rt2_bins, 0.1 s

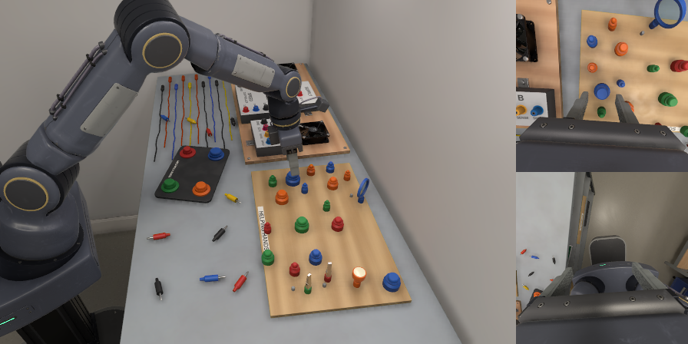R 304 54 324, 0 0 -100, 0 -100 0, 110. L 73 726 71, 5 13 -99, 94 -35 0, 50. Base. Camera 711 337 671, -70 32 -64, 44 90 -3

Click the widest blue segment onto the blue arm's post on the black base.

0 128 128 128 128 128 128 0 128 128 121 128 128 128 139 128 128 128
